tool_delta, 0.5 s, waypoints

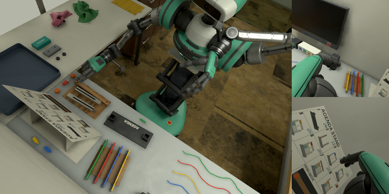R -204 798 587, -70 63 -34, -18 -61 -77, 96, tips 15 -12 123, 23 106 124, 6 106 125, -10 40 66, -21 39 59. L 240 517 427, -75 66 -9, -16 -5 99, 96, tips 15 12 123, 23 -106 124, 6 -106 125, -10 -40 66, -21 -39 60. Base. Camera 990, 13 84 52, 99 -16 0

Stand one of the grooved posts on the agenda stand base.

R535442526526521520500t500500500i499500500m499500500r500500500l500500500 L500500500t500500500i499500500m500500500r500500500l500500501
